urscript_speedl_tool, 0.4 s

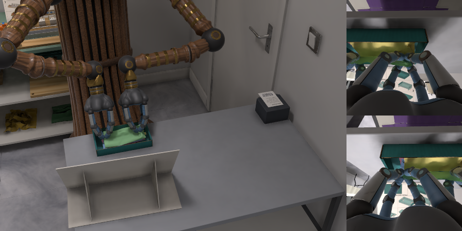R -308 1243 1423, 14 85 -51, 84 -38 -40, 7, tips 0 -12 179, 12 0 179, -1 14 179, -14 0 178. L -164 1242 1463, 14 85 -51, 53 37 76, 8, tips 0 14 178, 12 1 178, -1 -13 178, -12 -1 178. Base. Camera 1296, 0 62 78, 100 1 0

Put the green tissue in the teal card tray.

speedl(in_tool([-0.004, 0.004, 0.002, 0.14, 0.15, -0.02]), a=5) # right
rq_move(207) # right
set_thumb([0.000, -0.051, 0.001]) # right
set_index([0.055, 0.000, 0.004]) # right
set_middle([0.000, 0.050, 0.003]) # right
set_ring([-0.048, 0.000, 0.005]) # right
speedl(in_tool([-0.004, -0.006, 0.002, -0.14, 0.16, 0.00]), a=5) # left
rq_move(210) # left
set_thumb([0.000, 0.043, 0.003]) # left
set_index([0.058, 0.002, 0.006]) # left
set_middle([0.000, -0.056, 0.006]) # left
set_ring([-0.055, -0.002, 0.006]) # left
set_base([0.000, 0.000, 0.000])
